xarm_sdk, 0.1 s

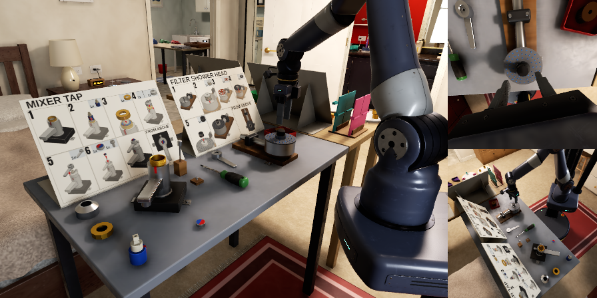R 290 -388 955, 1 0 -100, -42 -91 0, 55. Base. Camera 384 623 1271, 10 -91 -40, -99 -11 1
arm.set_servo_cartesian([289.8, -387.8, 954.8, -179.8, -0.6, -25.1])
arm.set_gripper_position(424)
base.move(0.0, 0.0, 0.0)

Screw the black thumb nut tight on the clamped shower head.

arm.set_servo_cartesian([276.1, -363.7, 988.3, -179.8, -0.6, -7.6])
